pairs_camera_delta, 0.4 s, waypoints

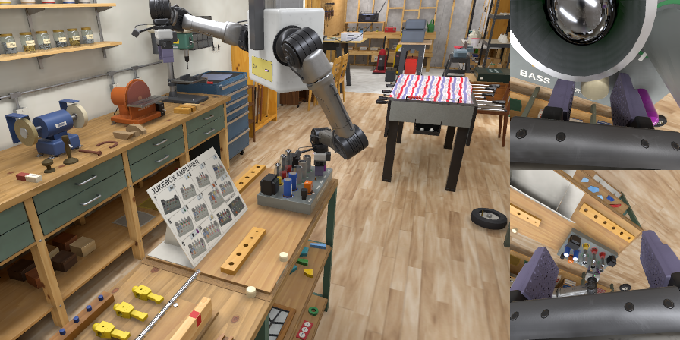R -342 -432 1438, 2 91 41, -36 -37 86, 94. L 298 5 1735, 2 91 41, 16 -40 90, 41. Base. Camera 808, -2 -91 -41

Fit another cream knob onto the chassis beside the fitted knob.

R: position x=+0 y=+0 z=+0 | L: position x=-11 y=-36 z=-45 rotation rx=+0.0 ry=-3.0 rz=-1.4 grip=+3 | base forward=+0 left=+0 turn_left=+0.0
